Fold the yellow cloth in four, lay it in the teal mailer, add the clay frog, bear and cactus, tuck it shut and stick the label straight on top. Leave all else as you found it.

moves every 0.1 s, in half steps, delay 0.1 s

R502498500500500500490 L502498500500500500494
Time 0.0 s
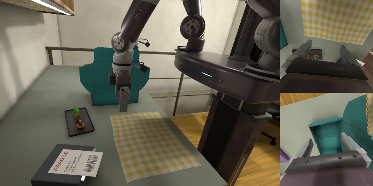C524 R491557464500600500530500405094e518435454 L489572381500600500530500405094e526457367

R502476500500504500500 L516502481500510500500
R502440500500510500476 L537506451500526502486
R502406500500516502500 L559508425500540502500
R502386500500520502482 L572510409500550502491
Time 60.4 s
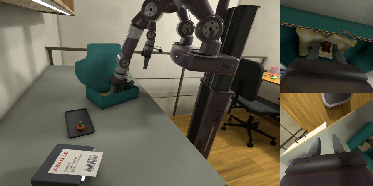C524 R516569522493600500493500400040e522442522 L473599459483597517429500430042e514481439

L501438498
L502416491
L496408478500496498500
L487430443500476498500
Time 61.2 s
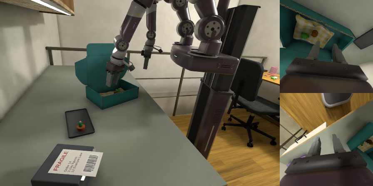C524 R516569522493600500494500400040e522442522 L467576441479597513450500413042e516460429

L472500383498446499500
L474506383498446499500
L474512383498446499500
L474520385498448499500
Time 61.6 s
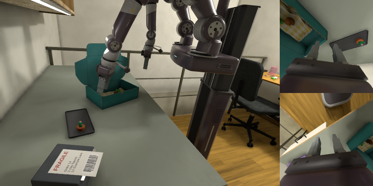C524 R516569522493600500493500400040e522442522 L460576417477597504487501401045e511461417

L474526385498448499500
L475528387498446499500
L476530392498448500500
L480526406498456500500
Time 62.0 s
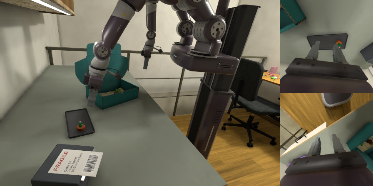C524 R516569522493600500493500400040e522442522 L454582392480598496526501403045e507470405

L485520425498466500500
L491510459496482501500
hold
L501496498498498500500
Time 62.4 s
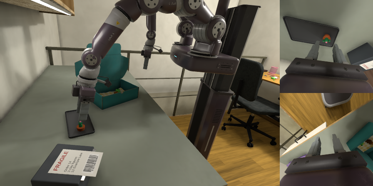C524 R516569522493600500493500400040e523442522 L450587377482598491549501413045e505478398

hold
hold
L499520502
L499538502
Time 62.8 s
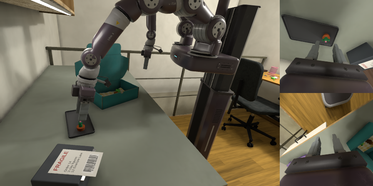C524 R516569522493600500493500400040e522442522 L450586377482598490550500413045e505478398

L499544502
L500542502
L502540501
L502536501
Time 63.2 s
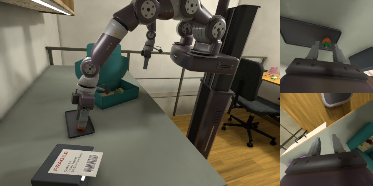C524 R516569522493600500493500400040e522442522 L449596377482598490550500413045e504487398

L502520501
hold
hold
L502498501500500502497
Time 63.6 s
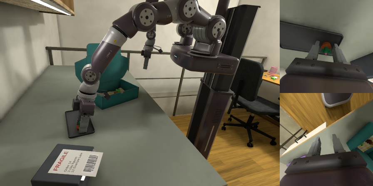C524 R516569522493600500493500400040e523442522 L449601377482598490550500413045e503492398

hold
L502498500500500500497
hold
L500498502500500500497
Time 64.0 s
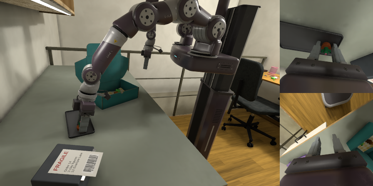C524 R516569522493600500493500400040e522442522 L449601377481598490550501413039e503491397

hold
L502498501498500500497
hold
L502498501500500500497
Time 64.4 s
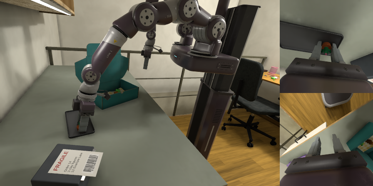C524 R516569522493600500493500400040e522442522 L449601377481598489550500413033e503492398

hold
L502498500500500500497
hold
hold
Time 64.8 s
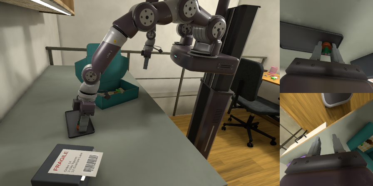C524 R516569522493600500493500400040e522442522 L449601377481598489550500413030e503492398

hold
L502464501
L502434508500502500500
L504424532500514500500
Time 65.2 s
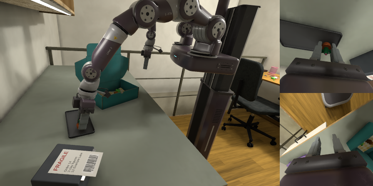C524 R516569522493600500493500400040e522442522 L449596377481598489549500413030e503489398

L508430562500530500500
L509444593500544500500
L511458615502554500500
L514468627501560498500
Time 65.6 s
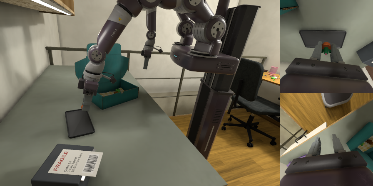C524 R516569522493600500493500400040e522442522 L451583392479598494526500404030e505473404

L514472628501562498500
L514474628502562500500
L517478630502562500500
L517484630502560500500
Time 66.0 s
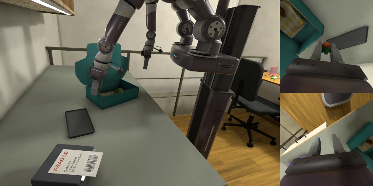C524 R516569522493600500493500400040e522442522 L454578420479598504481499402030e507465417

L517490630502560500500
L517496630502564500500
L517508622502562500500
L512540586502542500500
